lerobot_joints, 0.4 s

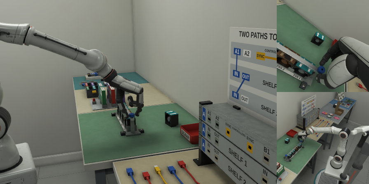R joints 11 -1 116 -9 29 -5, 619 -87 102, 4 -1 -100, 98 -21 4, 14, tips 18 42 177, 25 92 178, 9 63 98, -14 59 88, -31 57 80. Torso joints 407. Base. Camera 120 -1239 530, 41 88 -25, 90 -43 -4
{"j1.pos": 10.8, "j2.pos": -0.9, "j3.pos": 116.5, "j4.pos": -8.9, "j5.pos": 29.1, "j6.pos": -5.2, "grip.pos": 10, "thumb_x.pos": 18.0, "thumb_y.pos": 41.7, "thumb_z.pos": 176.9, "index_x.pos": 25.0, "index_y.pos": 91.5, "index_z.pos": 177.7, "middle_x.pos": 9.5, "middle_y.pos": 62.6, "middle_z.pos": 98.2, "ring_x.pos": -13.8, "ring_y.pos": 58.9, "ring_z.pos": 88.2, "little_x.pos": -30.7, "little_y.pos": 57.5, "little_z.pos": 80.1, "t1.pos": 407.0, "forward.pos": 0.0, "left.pos": 0.0, "turn_left.pos": 0.0}

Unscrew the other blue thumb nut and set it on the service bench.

{"j1.pos": 10.8, "j2.pos": -1.0, "j3.pos": 116.5, "j4.pos": -8.8, "j5.pos": 29.1, "j6.pos": -5.2, "grip.pos": 0, "thumb_x.pos": 20.7, "thumb_y.pos": 57.0, "thumb_z.pos": 173.6, "index_x.pos": 23.8, "index_y.pos": 75.8, "index_z.pos": 174.5, "middle_x.pos": 9.5, "middle_y.pos": 62.6, "middle_z.pos": 97.8, "ring_x.pos": -13.9, "ring_y.pos": 58.8, "ring_z.pos": 88.2, "little_x.pos": -30.1, "little_y.pos": 57.6, "little_z.pos": 79.8, "t1.pos": 407.1, "forward.pos": 0.0, "left.pos": 0.0, "turn_left.pos": 0.0}
